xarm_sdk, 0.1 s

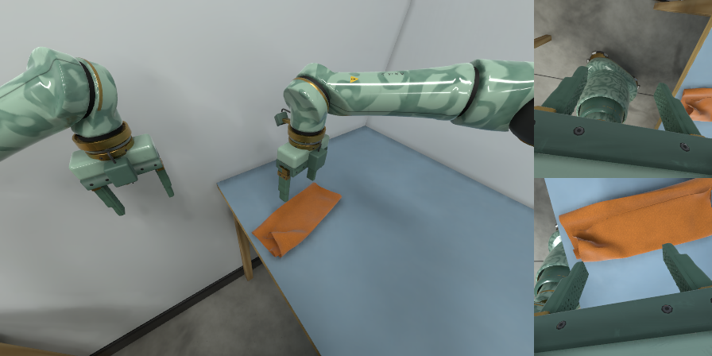R 509 -96 968, 0 -1 -100, 65 -76 0, 90. L 453 223 1002, 0 -1 -100, 46 -89 0, 80. Base. Head -3 43. Camera 183 -5 1298, 73 -4 -68, -5 -100 0
right.set_servo_cartesian([508.8, -96.4, 967.8, 179.8, 0.3, 40.6])
right.set_gripper_position(692)
left.set_servo_cartesian([452.8, 222.9, 1001.8, 179.7, 0.2, 27.7])
left.set_gripper_position(618)
base.move(0.0, 0.0, 0.0)
head.move(-3.0, 43.0)

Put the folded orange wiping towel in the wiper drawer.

right.set_servo_cartesian([508.9, -96.7, 965.6, 179.8, 0.3, 40.6])
left.set_servo_cartesian([451.8, 220.8, 1000.5, 179.2, 0.3, 27.7])
head.move(-3.2, 43.0)
